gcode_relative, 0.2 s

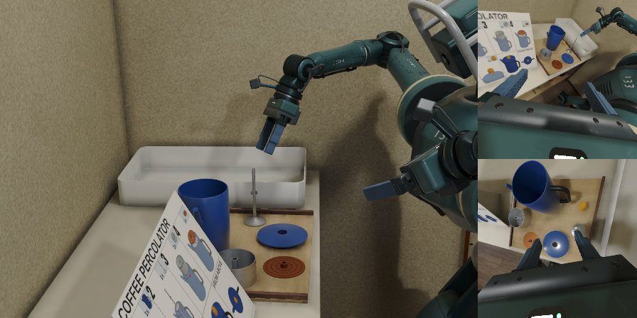R 434 -312 223, 43 28 -86, 23 -95 -20, 64. L 256 257 373, 45 -74 -50, -79 -59 17, 110. Base. Camera 506 1196 771, 0 -93 -36, -100 2 -4

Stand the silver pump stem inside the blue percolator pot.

T1 G91 G1 X7.9 Y-9.3 Z-9.3 A-2.8 B1.7 C-7.1 S60.3
